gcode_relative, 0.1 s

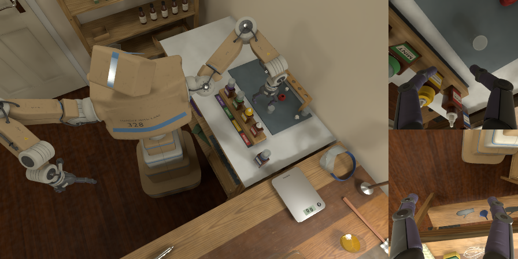R 301 -362 185, 0 0 -100, 0 100 0, 126, tips 0 -74 146, 0 74 147. L 82 604 130, 0 -1 -100, 42 91 -1, 61, tips 0 39 146, 0 -38 147. Base. Camera 617 96 1145, -42 10 -90, 25 97 -1

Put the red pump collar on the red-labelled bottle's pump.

T2 G91 G1 X-5.0 Y15.3 Z-5.0 A-0.1 B-0.1 C10.3 S60.7
